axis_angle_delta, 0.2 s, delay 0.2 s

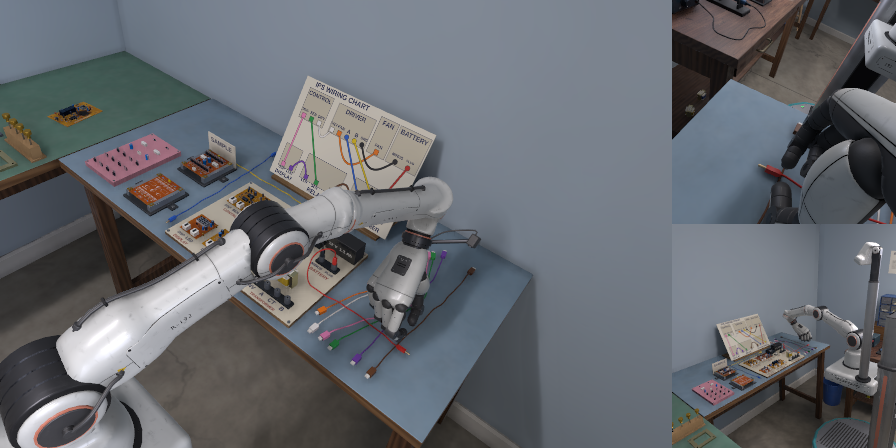R 656 -240 860, 1 -26 -97, -100 -2 0, 7, tips 24 46 155, 25 88 157, 9 62 105, -14 57 94, -30 55 84. Base. Camera 11 -449 1719, 62 42 -66, 63 -77 11

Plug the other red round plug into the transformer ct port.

position: -2.1 -0.8 -2.5; rotation: -0.07 0.08 0.99 1.4; gripper: 0.6; thumb: 0.0 0.0 -0.1; index: 0.0 0.0 0.0; middle: 0.0 0.0 0.0; ring: 0.0 0.0 -0.1; little: 0.0 0.0 0.0
base: 0.0 0.0 0.0
